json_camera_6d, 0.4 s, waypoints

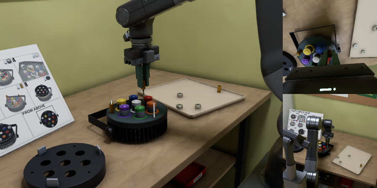R 6 -37 916, 4 94 35, 79 -24 57, 14. Base. Camera 414, -4 -94 -34
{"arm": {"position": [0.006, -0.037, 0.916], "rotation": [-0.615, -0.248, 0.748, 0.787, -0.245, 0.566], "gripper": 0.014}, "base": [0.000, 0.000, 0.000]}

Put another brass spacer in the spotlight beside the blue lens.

{"arm": {"position": [0.006, -0.033, 0.918], "rotation": [-0.615, -0.249, 0.748, 0.787, -0.245, 0.566], "gripper": 0.000}, "base": [0.000, 0.000, 0.000]}
